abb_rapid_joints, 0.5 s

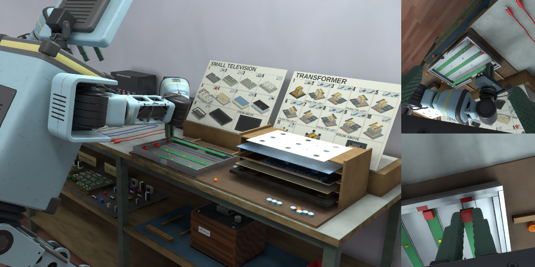R joints 110 2 -74 60 76 -99 145, 594 -4 860, -4 0 -100, 100 0 -4, 13. L joints 145 59 -64 119 126 -93 16, 368 190 1174, 17 -45 -88, 86 50 -9, 110. Torso joints 357. Base. Camera -547 -1266 1353, 70 66 -28, 69 -72 3
T_ROB_R: MoveAbsJ [110.4,2.5,-74.5,59.5,75.6,-98.8,144.9], vmax, fine, tool0;
T_ROB_R: g_MoveTo 12.8;
T_ROB_L: MoveAbsJ [145.1,58.7,-64.0,119.5,126.4,-92.7,15.5], vmax, fine, tool0;
T_ROB_L: g_MoveTo 110.0;
Set_torso [356.9];
Set_base [0.0,0.0,0.0];

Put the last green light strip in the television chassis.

T_ROB_R: MoveAbsJ [108.9,3.0,-74.4,60.3,74.8,-97.2,144.9], vmax, fine, tool0;
T_ROB_R: g_MoveTo 6.7;
Set_base [0.0,-0.1,0.0];
